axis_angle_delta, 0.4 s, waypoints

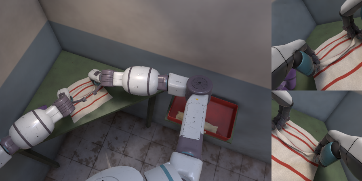R 789 -114 28, 2 0 -100, 94 33 2, 0, tips 23 52 151, 30 70 154, 6 69 153. L 741 74 29, 1 0 -100, -99 -14 -1, 0, tips 23 -52 151, 30 -70 154, 6 -68 153. Base. Camera 111 -87 1286, 40 -16 -90, -38 -92 0

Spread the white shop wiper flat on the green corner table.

right position: 0.1 -0.1 2.6; rotation: -0.07 -0.25 -0.97 0.8; thumb: 0.1 1.9 -0.8; index: -0.1 -1.6 -0.6; middle: 0.1 -0.6 -0.3
left position: 0.3 0.1 2.6; rotation: -0.28 -0.50 0.82 0.6; thumb: 0.2 -2.0 -0.8; index: -0.1 1.7 -0.7; middle: 0.0 0.6 -0.3
base: 0.0 0.0 0.0
